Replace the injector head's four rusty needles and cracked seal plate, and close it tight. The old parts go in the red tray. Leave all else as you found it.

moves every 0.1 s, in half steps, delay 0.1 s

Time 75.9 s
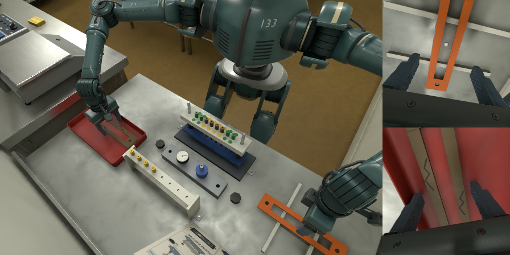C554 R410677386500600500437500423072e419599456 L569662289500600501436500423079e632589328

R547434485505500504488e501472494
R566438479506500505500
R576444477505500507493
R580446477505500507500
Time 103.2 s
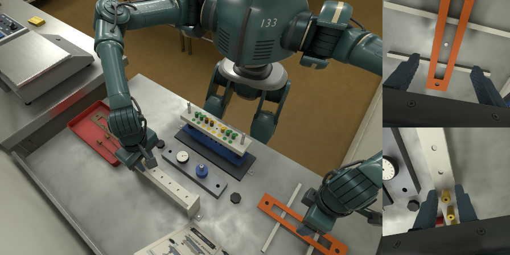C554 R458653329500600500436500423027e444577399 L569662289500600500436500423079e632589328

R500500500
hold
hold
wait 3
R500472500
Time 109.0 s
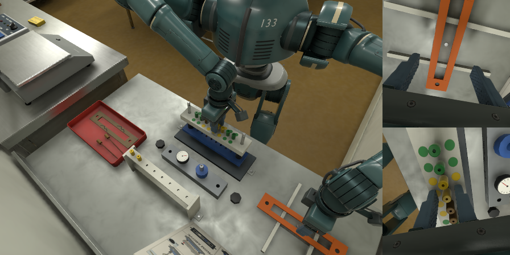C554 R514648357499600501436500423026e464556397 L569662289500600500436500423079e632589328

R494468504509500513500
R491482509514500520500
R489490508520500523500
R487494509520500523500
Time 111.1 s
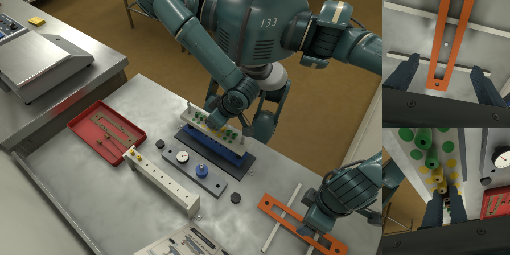C554 R509647361467591527436500423011e480558388 L569662289500600501436500423079e632589328

R498418499
R498408499
R499404497
R496404498498500499500e498462535
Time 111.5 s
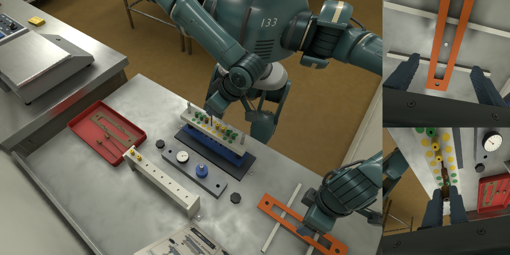C554 R509628361468591527436500423011e478551394 L569662289500600500436500423079e632589328

R481414502494502495500
R464426505487502489500
R442450509484502483500
R426474510480502477500
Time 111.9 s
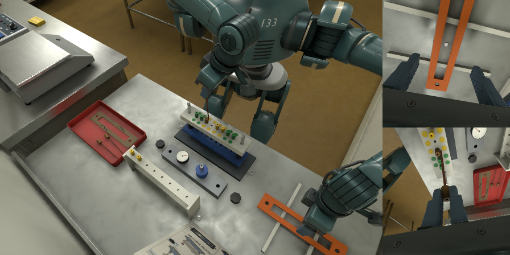C554 R504611361474594521436499423011e472543403 L569662289500600501436500423079e632589328

R416504512480502477500e399510578
R412530515481502480500e405522576
R414544516482504482500
R414548516482504482500
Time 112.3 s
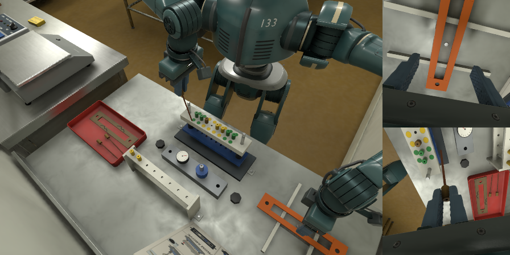C554 R486613364490599506434498425011e451545419 L569662289500600501436500423079e632589328

R412548515481502480500
R412546515481502480500
R414546516482502482500e440564582
R415546514482502482500e451566581
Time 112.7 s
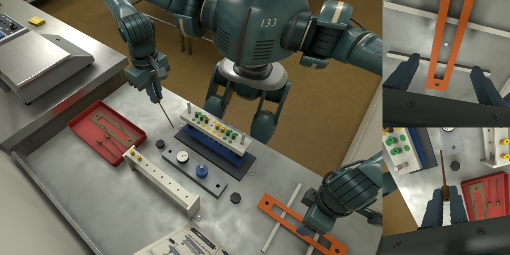C554 R466623368505600492432498426011e433558436 L569662289500600500436500423079e632589328

R413546513483502480500e456580581
R411544514483502480500e464588578
R411544514482504482500
R412544515482504482500
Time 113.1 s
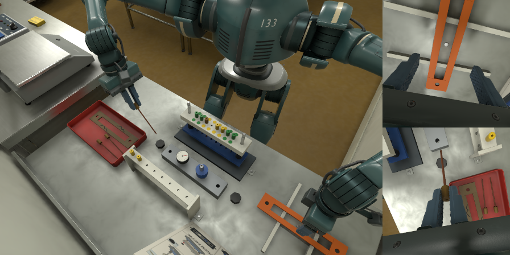C554 R447633371519596479431498427011e423575454 L569662289500600501436500423079e632589328

R412544515482502482500
R412546515483502480500
R418546513483502480500
R423548511482502482500
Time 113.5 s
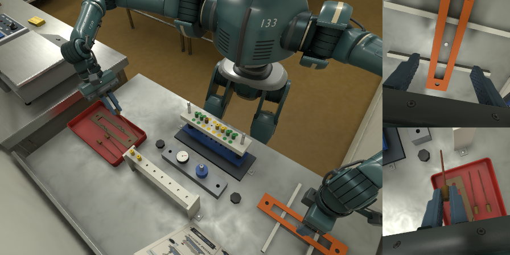C554 R428643374532588466429499429011e421588466 L569662289500600500436500423079e632589328

R435552510482502482500
R445558507482502482500
R460562505484502483500
R470566503484502483500e496516480
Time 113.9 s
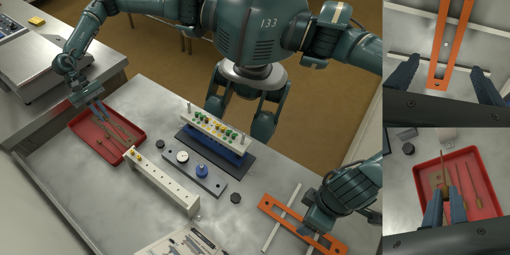C554 R414655376543578454428499430011e421594468 L569662289500600500436500423079e632589328

R477570502484502483500
R481570502485502486500
R486566502486502487500
R488554501488502488500
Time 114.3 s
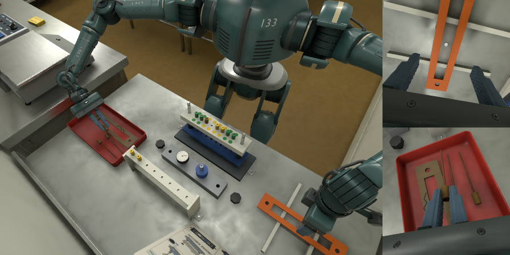C554 R409670377551566445427500431011e420599462 L569662289500600500436500423079e632589328

R493530501493502492500
R498510499496500498510
R500500500500500500500
hold
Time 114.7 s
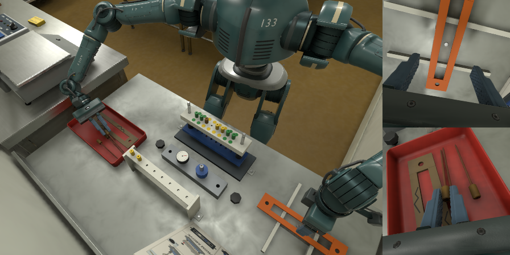C554 R408676377554561442427500432017e420604458 L569662289500600500436500423079e632589328

hold
hold
hold
R500494500501500503500
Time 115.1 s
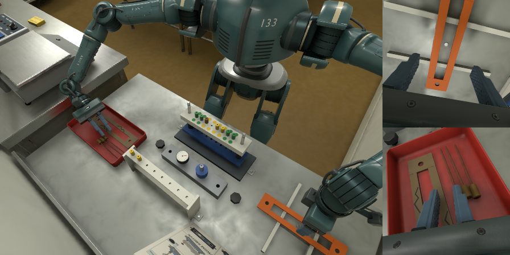C554 R408676377554561442427500432021e420604458 L569662289500600500436500423079e632589328

R500472500505498507500
R500446500512498512500
R504428495518496518500
R513422486521496521500
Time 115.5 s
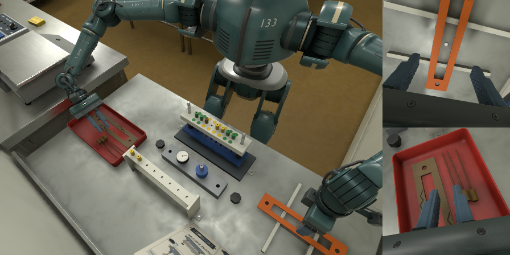C554 R408668377550568447427499431021e420601461 L569662289500600500436500423079e632589328

R531430468520496523500
R548444452520496523503
R558454441521496521500
R562456437521496521500
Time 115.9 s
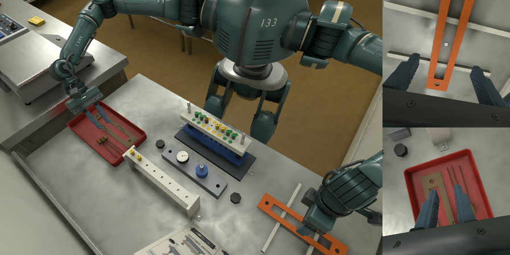C554 R416654369538583460430498429024e420592461 L569662289500600500436500423079e632589328

R564458438521496521500
R564458438519496520500
R565458436519496520500
R565460436521496521503
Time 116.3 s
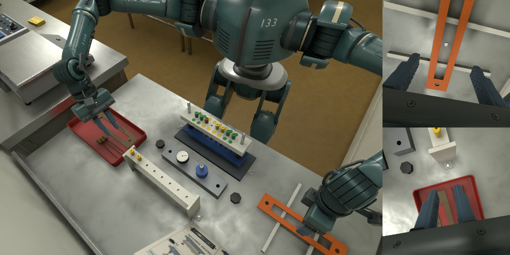C554 R430644355525593474432498426024e421582446 L569662289500600500436500423079e632589328

R565466436521496521500
R563476435520496523500
R562496437520496523500
R560516442521496521500
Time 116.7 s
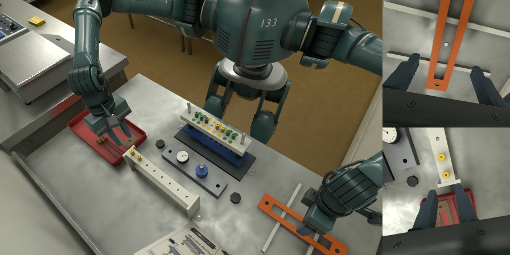C554 R444638341509599490435498424027e430572423 L569662289500600500436500423079e632589328

R542534460514496516500
R520540481507498508500
R504526495
R501510498
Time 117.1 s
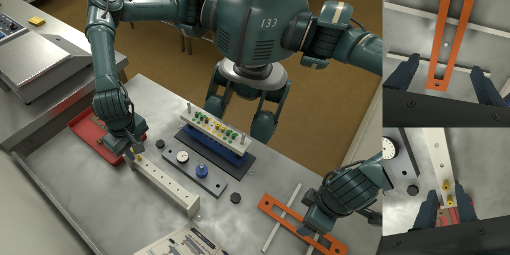C554 R452645334500600500436500423027e440573406 L569662289500600500436500423079e632589328

hold
R500500500
R499502502
R499514502
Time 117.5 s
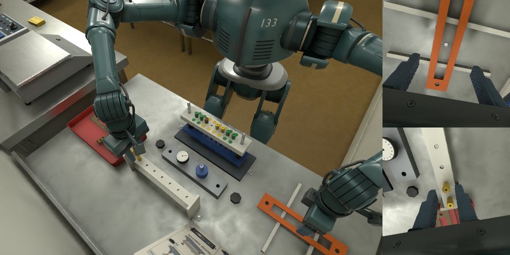C554 R452645334500600499436499423027e440573406 L569662289500600500436500423079e632589328

R500528500
R500534500
R500532500
R500520500
